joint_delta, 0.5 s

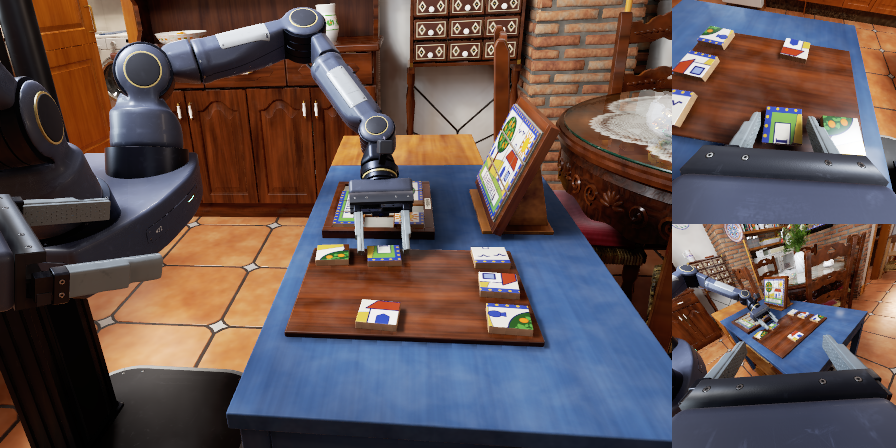R joints 76 21 5 105 52 90 41, 323 -416 242, 64 74 -23, 73 -67 -14, 110. L joints 23 73 37 85 -11 28 94, 541 -18 32, 7 -76 -64, -100 -9 0, 66. Torso joints 463. Base. Camera 577 -806 435, -13 90 -41, 99 12 -5

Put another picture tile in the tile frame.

L500473500533515464523480 B500500500
